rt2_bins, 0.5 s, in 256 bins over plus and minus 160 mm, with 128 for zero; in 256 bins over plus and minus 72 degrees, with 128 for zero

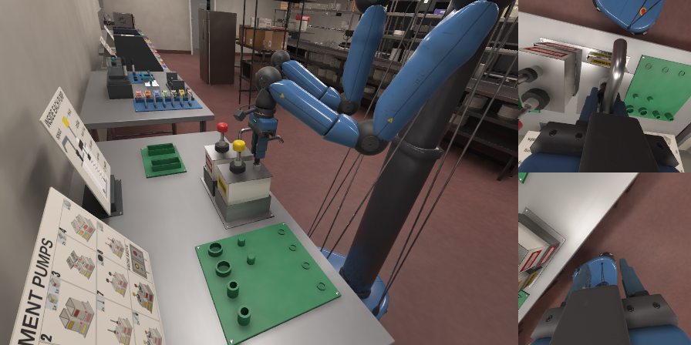R 373 -340 224, 15 -6 -99, -35 -94 1, 54. L 457 23 212, 4 1 -100, -32 95 0, 26. Base. Camera 591 757 589, -17 -84 -52, -99 14 9

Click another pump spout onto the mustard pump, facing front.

0 128 128 128 128 128 128 110 128 128 112 128 128 128 255 128 128 128
